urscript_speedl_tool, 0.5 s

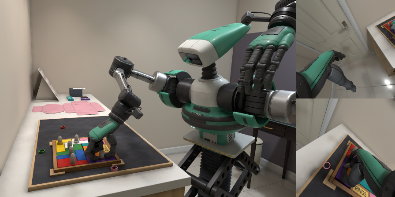R -141 321 681, 0 100 0, -88 0 -48, 8, tips 18 30 107, 18 62 108, 6 44 64, -10 41 58, -22 41 53. L 245 40 491, 0 100 0, 77 0 63, 96, tips 15 12 123, 21 -106 124, 4 -106 125, -13 -107 122, -28 -104 102. Base. Camera 348, 1 16 99, 100 -4 0

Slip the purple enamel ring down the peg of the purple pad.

speedl(in_tool([0.001, 0.000, 0.000, 0.00, 0.00, 0.01]), a=5) # right
rq_move(230) # right
set_thumb([0.001, -0.007, 0.002]) # right
set_index([-0.001, 0.012, 0.004]) # right
set_middle([0.000, 0.000, 0.000]) # right
set_ring([0.000, 0.000, 0.000]) # right
set_little([0.000, 0.000, 0.000]) # right
speedl(in_tool([0.000, 0.000, 0.000, 0.00, 0.00, 0.00]), a=5) # left
rq_move(0) # left
set_thumb([0.000, 0.000, 0.000]) # left
set_index([0.000, 0.000, 0.000]) # left
set_middle([0.000, 0.000, 0.000]) # left
set_ring([0.000, 0.000, 0.000]) # left
set_little([0.000, 0.000, 0.000]) # left
set_base([0.000, 0.000, 0.000])
